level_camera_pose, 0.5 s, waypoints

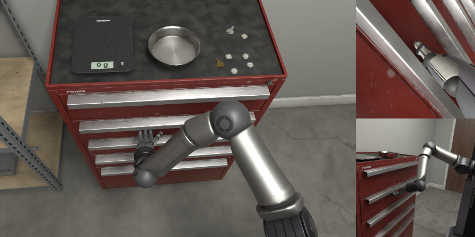R -41 834 458, -9 -26 96, -2 96 26, 0, tips 54 81 67, 19 70 90, 4 71 93, -12 67 90. Camera 1630, 6 87 49, 100 -7 0
R490708365491474596498596526000t500500500i500500500m500500500r500500500

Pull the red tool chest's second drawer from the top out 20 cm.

R492709338489475596497597525000i501497497r501498498
